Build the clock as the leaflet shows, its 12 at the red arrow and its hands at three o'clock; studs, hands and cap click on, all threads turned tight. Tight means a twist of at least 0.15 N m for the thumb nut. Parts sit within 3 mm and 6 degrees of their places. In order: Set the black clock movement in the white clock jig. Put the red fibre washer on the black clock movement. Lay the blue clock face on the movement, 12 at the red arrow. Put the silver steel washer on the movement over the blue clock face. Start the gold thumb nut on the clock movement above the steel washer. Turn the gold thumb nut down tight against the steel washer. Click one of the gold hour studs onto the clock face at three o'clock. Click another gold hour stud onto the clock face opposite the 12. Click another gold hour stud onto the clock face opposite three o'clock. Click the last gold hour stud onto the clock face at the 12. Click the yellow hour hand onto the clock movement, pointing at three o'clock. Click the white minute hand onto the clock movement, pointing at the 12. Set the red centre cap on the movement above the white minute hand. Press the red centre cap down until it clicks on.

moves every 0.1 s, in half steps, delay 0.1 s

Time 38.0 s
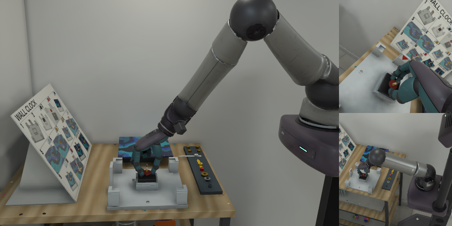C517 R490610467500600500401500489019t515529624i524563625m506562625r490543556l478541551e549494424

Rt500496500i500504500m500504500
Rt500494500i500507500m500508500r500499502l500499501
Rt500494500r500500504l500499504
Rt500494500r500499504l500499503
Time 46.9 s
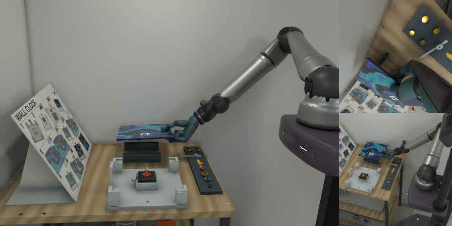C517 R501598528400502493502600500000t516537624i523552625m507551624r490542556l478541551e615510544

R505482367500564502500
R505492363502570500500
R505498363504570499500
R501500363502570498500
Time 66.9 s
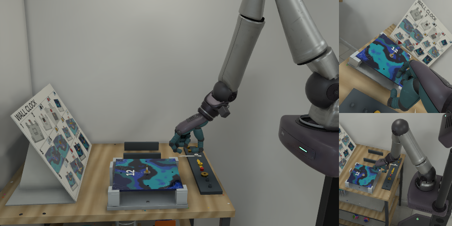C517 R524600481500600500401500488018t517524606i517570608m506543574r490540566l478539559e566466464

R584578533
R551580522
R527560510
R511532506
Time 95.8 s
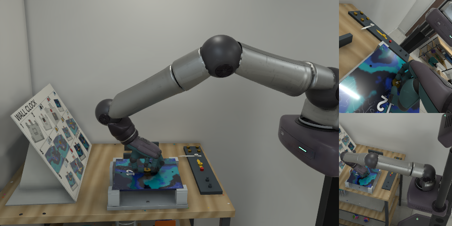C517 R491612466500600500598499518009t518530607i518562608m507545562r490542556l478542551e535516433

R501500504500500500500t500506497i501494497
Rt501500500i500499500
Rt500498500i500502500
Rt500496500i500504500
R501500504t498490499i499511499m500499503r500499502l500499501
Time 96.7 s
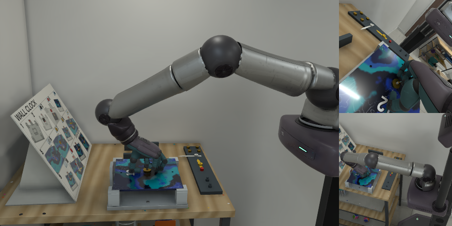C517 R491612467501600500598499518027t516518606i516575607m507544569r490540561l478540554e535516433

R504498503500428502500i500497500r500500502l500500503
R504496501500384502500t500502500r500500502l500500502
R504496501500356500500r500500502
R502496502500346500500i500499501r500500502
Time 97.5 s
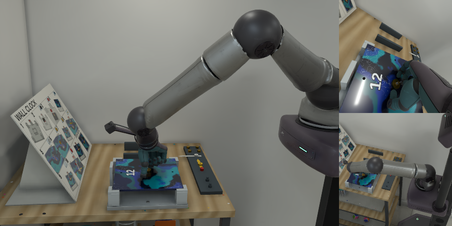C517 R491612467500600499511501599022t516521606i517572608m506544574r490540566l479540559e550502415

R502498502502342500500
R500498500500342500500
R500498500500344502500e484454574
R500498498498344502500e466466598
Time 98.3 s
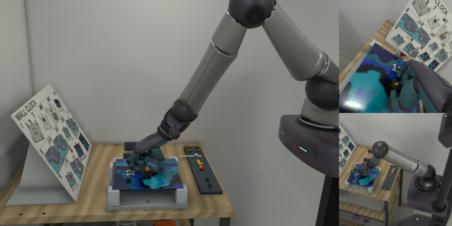C517 R489612467500600501400500493023t516521606i517573608m506544574r490540566l479539560e549487432

R506498501496344499500
R508498503496344499500e449560565
R508500503498344498500
R508500503498344498500
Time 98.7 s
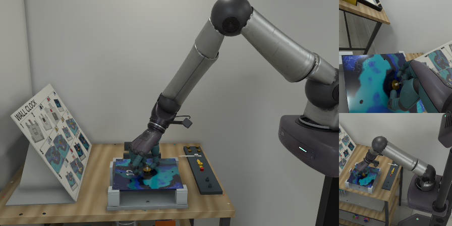C517 R489612467499600500442500419023t516521606i517573608m506544574r490540566l479539560e542492447

R508500503500344498500
R506500503500344498500
R506498503500344498500
R506498503500344498500
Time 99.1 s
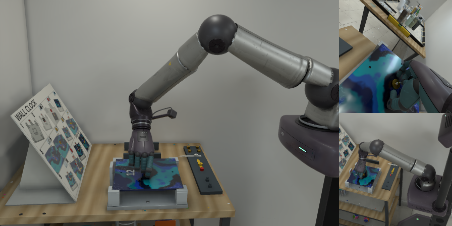C517 R490612466499600500526501403023t516521606i517573608m506544574r490540566l479539560e535504450

R506498503500344498500
R504500501500344498500
R504500501500344498500
R502498500500372498500
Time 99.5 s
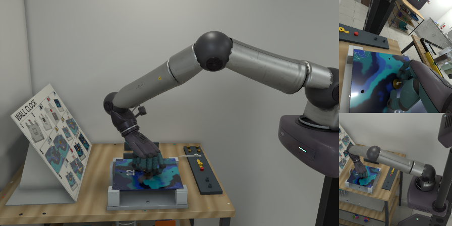C517 R490612467499600500591501458023t516521606i517573608m506544574r490540566l479539560e532514445

R502498500500418498500
hold
hold
hold
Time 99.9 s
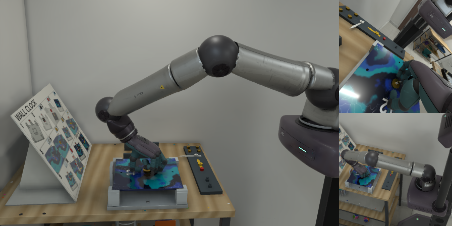C517 R491612466500600500600500504023t516521606i517573608m506544574r490540566l479539560e534516436

hold
R502498500
hold
hold
R502498498
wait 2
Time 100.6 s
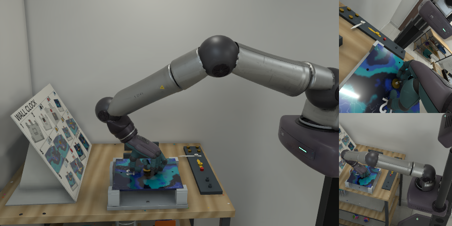C517 R491612466500600500600500504023t516521606i517573608m506544574r490540566l479539560e534516436

hold
R502500502
hold
Rt501505500i501495500
hold
Ri501495500
Ri500495500
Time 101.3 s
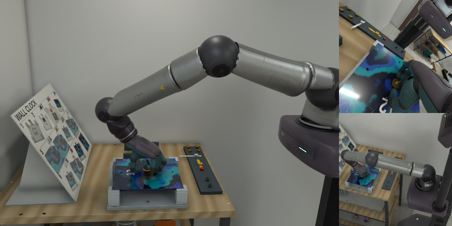C517 R491612466500600500600500504018t517524606i517569608m506544574r490540566l479539560e534516436

Rt500501500i500495500
Rt500502500i500495500
Rt500503500i500495500m500500501
Rt501504500i501495500
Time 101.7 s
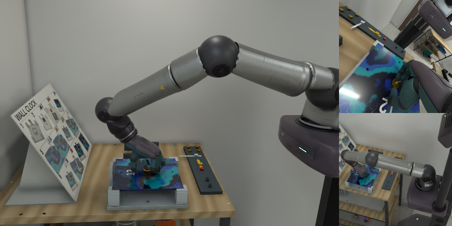C517 R491612466500600500600500504013t517527606i518564608m506544573r490540566l479539560e534516436

Rt500501499i500497498
Rt500505497i501493496m500500498r500501498l500500498
Rt501510495i502490493m500500497r500500497l500500497
Ri502490494l501500497
R502498502500508500500t501511496i502488495m500500497r500500497l501500497
R502498502500548500500m500500497r500500497
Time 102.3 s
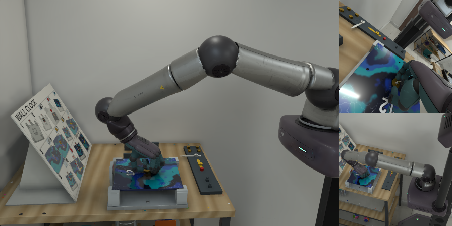C517 R490612466500600500600500504009t517529606i518562607m506544571r490540563l479539557e534516436

R500498502500596502500m500500497l500500498
R499500504500632502500m500500497r500500497l500500498
R499498504500648500500
R499498504498654500500m500500497r500501497l500501498
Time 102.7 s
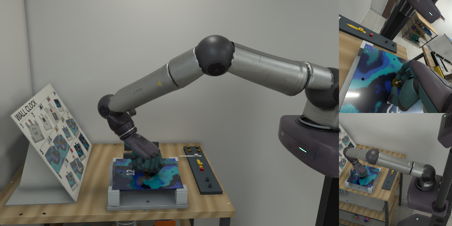C517 R490612466499600500593501464008t517530607i518562608m506544568r490540560l479539554e532516442

R499498504498656500500
R501498504498658500500m501500497l500501498
R501500504498658500500
R501500504498658500500m500501498r499501499l500501499
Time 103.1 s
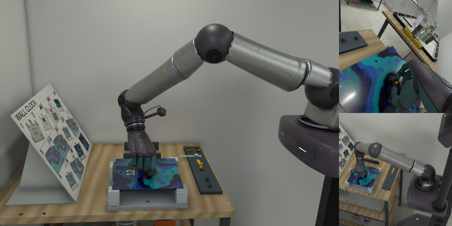C517 R490612467500600501544501410008t517530607i518562608m506544565r490541558l479540552e534508449

R502500502500658500500
R504498503500658500500
R506498503500658500500r500502499l500501500
R507498505500658500500
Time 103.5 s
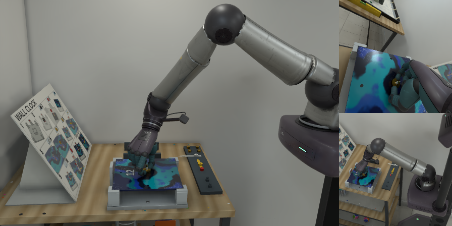C517 R489612467500600500459500409009t517530607i518562608m506545563r490541557l478541551e539497447

R508500503502658500500e553454419
R508500503502658500500e554472399
R508500501502658498500e555490383
R508500501500658500500
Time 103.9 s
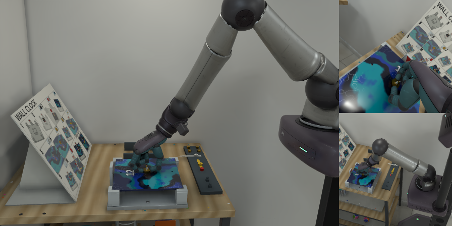C517 R489612468500600500401500484009t517530607i518562608m506545563r490543556l478542551e547488436

R508500501500658500500
R508500499500658500500
R506500499500658500500e515546429
R507500497500656498500
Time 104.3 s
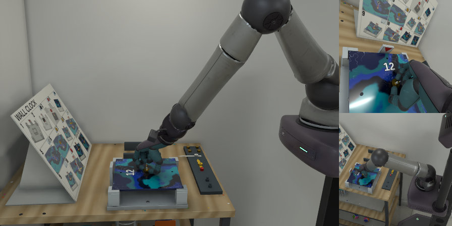C517 R490612468499600500425500566009t517530607i518562608m506545563r490543556l478542551e555490419

R505500497500656498500
R505500497500656498500
R505500497500658498500
R503500496498658498500
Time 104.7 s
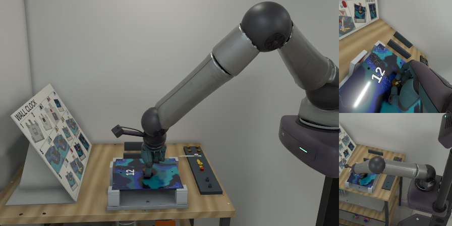C517 R490612467499600500503500600009t517530607i518562608m506545563r490543556l478542551e552500413

R503500496498656498500
R502500498498656498500
R502500498498648498500
R502500500496608497500
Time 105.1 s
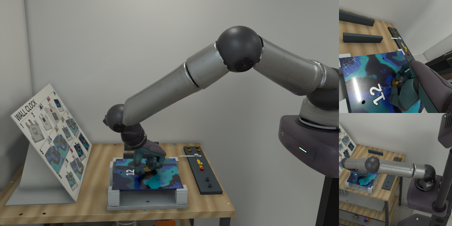C517 R490612467498600501579501561009t517530607i518562608m506545563r490543556l478542551e541512423

R502500500496560497500t502511494
hold
hold
hold
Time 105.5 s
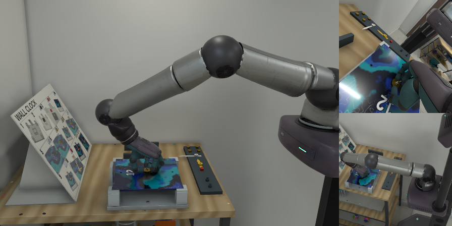C517 R490612466500600500598500519009t517530607i518562608m506545563r490543556l478542551e535516432

hold
Rt500506497i501494497
Rt500499500i500499500
Rt500498500i500502500
Rt500496500i500504500
Rt499491501i499511500m500499503r500499502l500499501
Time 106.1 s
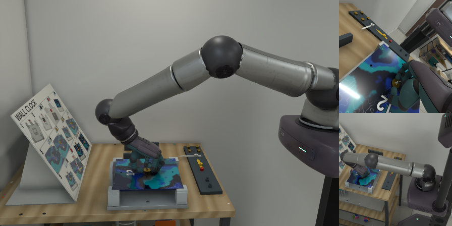C517 R490612466500600500598500519011t518528607i518563608m506545563r490543556l478542551e535516432

Rt499489501i499511500m500500506r500497503l501498505
Rt498490501i498510500m500500506r500499505l500499503
Rt499494499i499506500m500500506r500499503l501499505
R502500502500474500500m500499505r500500502l501499504
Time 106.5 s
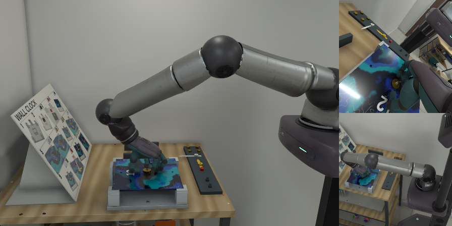C517 R491612466500600500598500519027t516518607i516575607m506544569r490541560l478540555e535516432

R502498502500428500500t500503499i500498500m500499505r500499505l501499504
R502496502500384500500t501509498i501492498m500499500r500500503l500500501
R502496502500358500500t501514497i502487496m500500497r500501499l500500498
R504496503502348500500m500500497r500500497l501500497e570434416
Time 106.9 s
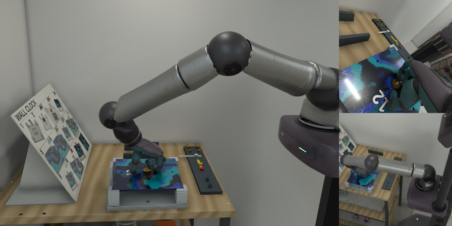C517 R491612467500600500583500555020t516522606i517571606m506543573r490540564l479539558e538514427

R504496503502344500500t501508498i501493498m500500497r500500497l501501498
R504496503502342500500t500492502i499508504m500500502r500500502l500500502
R501498504502342500500t499490502i498510504m500500504r500501504l500499503
R501498504502342500500t498489502
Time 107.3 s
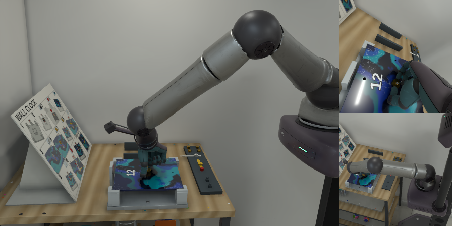C517 R491612467500600500512500599015t517526605i517568606m506543571r490541562l479540557e550502415

R500498500502342500500t499497501i499503501r500500502l500500502
R500498498500342500500t500501500i500499500
R502498498500342500500r500499501
R502498498500342500500e468462602
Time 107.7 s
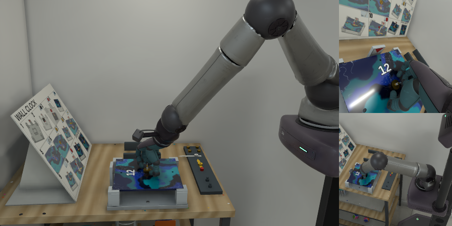C517 R490612468501600500431500573023t516520607i516573608m506543574r490541565l478539560e555492416

R501498496498342502500e457474617
R501498494498342502500
R503498494496342499500e449508618
R504498499496342499500
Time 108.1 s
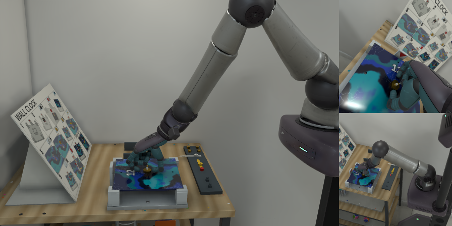C517 R489612467500600501400500493022t517521606i517572608m506543574r490540566l478539560e549487433

R506500499496344499500
R508500501498344500500
R508500501498344498500
R508498503498370498500
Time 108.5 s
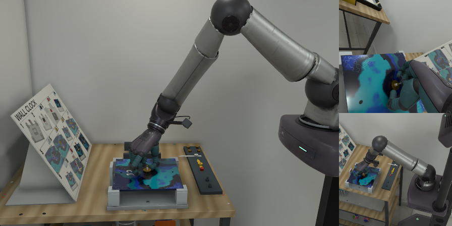C517 R489612466499600501441500419022t517521606i517572608m506543574r490540566l478539560e542492447

R507498505498416498500
hold
hold
hold
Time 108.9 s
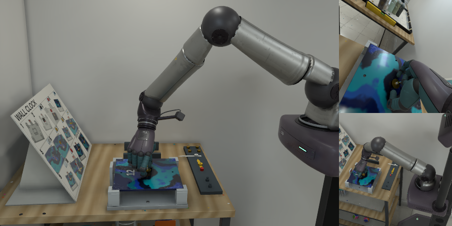C517 R490612467500600500484500401022t517521606i517572608m506543574r490540566l478539560e537499452

hold
Rt500503500i500495500
hold
Rt501504500i501495500
Rt501503500i501495500
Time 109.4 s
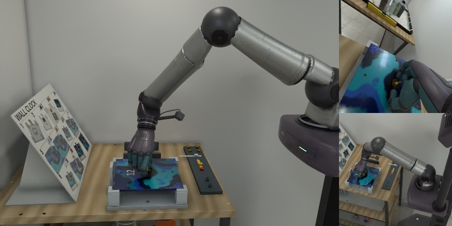C517 R490612467500600500485500401019t517523606i517569608m506543574r490540566l478539560e537500452

Rt501503500i501495500
Rt500503500i500495500
Rt500503500i500495500
Rt500503500i500500499
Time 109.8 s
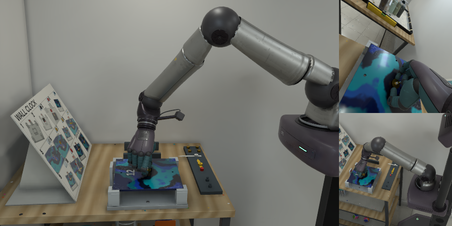C517 R490612467500600500485500401012t518526606i518564608m506543574r490540566l478539560e537500452

Rt500503499i501495498
Rt501512494i503487492m500500498r500500498l500500498
Rt502520489i504479487m500500497r500500497l501500497
Rt503523488i505477485m500500497
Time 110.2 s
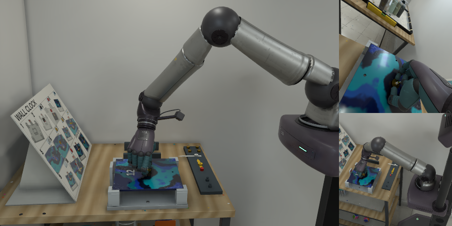C517 R490612467500600500485500401010t517528606i518563608m506543573r490540565l478539559e537500452

R502500500500506500500t503524487i504476485m500500497r500500497l501501497
R502500500500544500500i504476484m500500497r500500497
R500500502500588500500t504524486m500500497l500500498
R502500502500624500500m500500497r500500497l500500498e534448467
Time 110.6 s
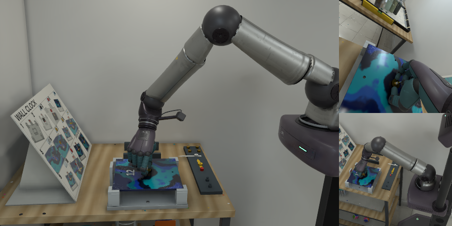C517 R490612467500600500474500404009t516529607i519563608m506543569r490540561l479540556e537499452

R504500503500640500500
R504500503500644500500m500500497r500501497l500501498
R504502503500646500500
R506502503500646500500t505524485m500500497r499501498l500501498e546472414
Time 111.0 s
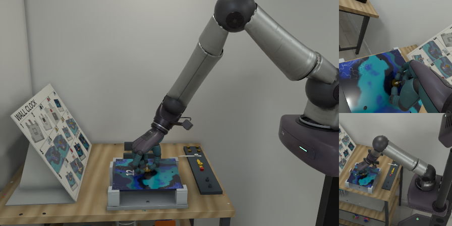C517 R489611467500600500414500448009t516529607i519562608m506543566r491541558l479541553e543490446

R506502503500646500500
R508502503500646500500
R508502503500646500500m500502499r500501499l500501499
R508502501500648500500
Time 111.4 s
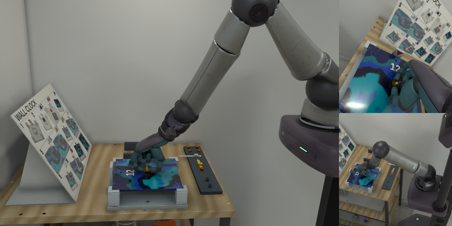C517 R490612468500600500404500527009t516529607i519563609m506543563r490541557l478541552e550486432

R508502501500648500500e529552395
R508502499500648500500e512558421
R508502499502640500500e494560450
R508502499502602498500e488548472
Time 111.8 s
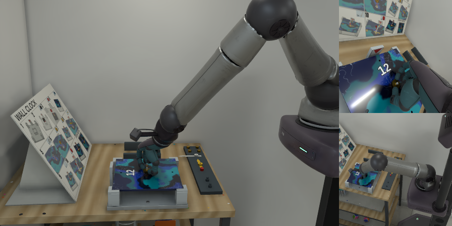C517 R490612467500600499454500589009t513530607i519563608m506545563r490542556l478542551e556492415

R508502499500558498500
hold
Rt510524485r500501500
hold
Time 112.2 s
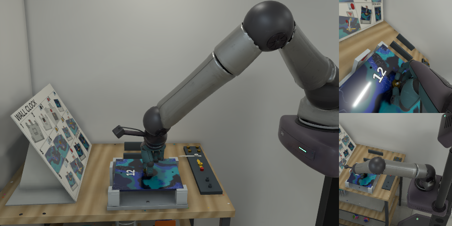C517 R490611467500600500485500599009t512530607i519563609m506545563r490542556l478542551e554498412

R506502501500504500500
hold
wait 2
R506502501500520500500t511524484i504476484
R506502501500534500500
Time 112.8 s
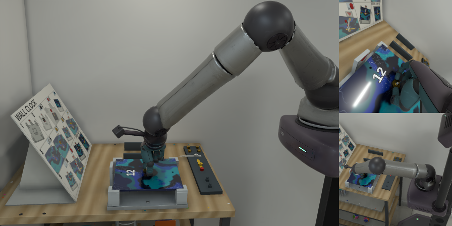C517 R490611467500600500486500599009t513530607i520563609m506545563r490543556l478542551e554498412

R506502501500534500500
hold
hold
hold
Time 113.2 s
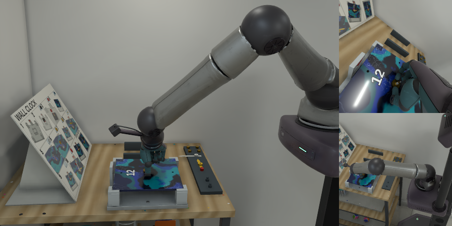C517 R490611467500600500500500600009t514530607i518563609m506545563r490543556l478542551e553500412

hold
Rt509519489i503481489
Rt504507497i501493497
Rt500499500i500501500
Rt499496500i499503500
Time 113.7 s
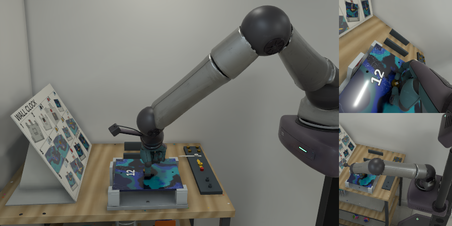C517 R491611467500600500501500600009t515530607i519563609m506545563r490543556l478542551e553500412

Rt499494501i499505500
Rt500492501i498508499m500499505r500499502l501498502
Rt502497499m500498507r500498506l500499503
Rt503499499i498506499m500498507r500499504l500499504
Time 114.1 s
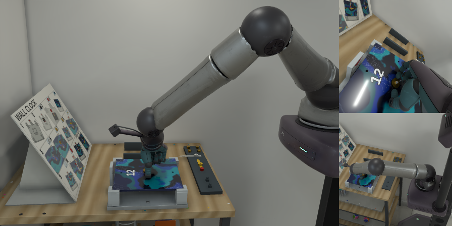C517 R491612467500600500502500600019t514523608i518570608m506544565r490542557l478541552e553501412

Ri500500499m500500506r500499503l500499503
Ri500498500m500500505r500500502l501497504
R502494502l501498503
R502466502r500500502l501500504
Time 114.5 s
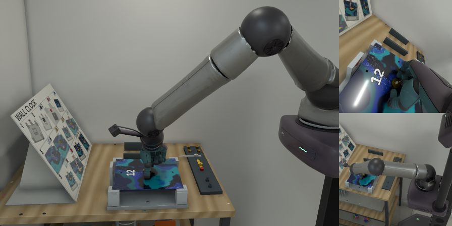C517 R491612467500600500502500600019t517523607i517571608m506543573r490541562l479539557e553501412

R507436509500496500500r500500502l500500502
R530426543500478500500r500500502l500500501
R557436586500458500500r500500502
R582462622500440500500
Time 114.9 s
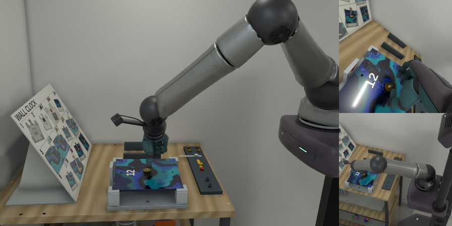C517 R493603470500600500496500600019t517523607i517570608m506543574r490541564l479539559e556495413

R593480640500430500500r500499501
R600494647500426500500
R601498645500424500500
R601500645500424500500
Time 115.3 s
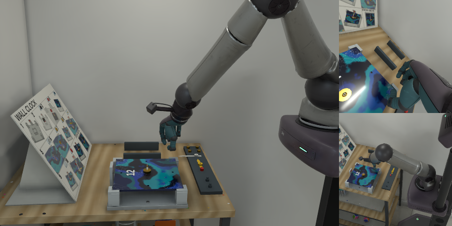C517 R507600493500600500459500591019t517523607i517570608m506543574r490540566l479539559e559482424

R599498643500424500500e478464669
R599498643500424502500
R600504639500424502500
R595524630498430502500
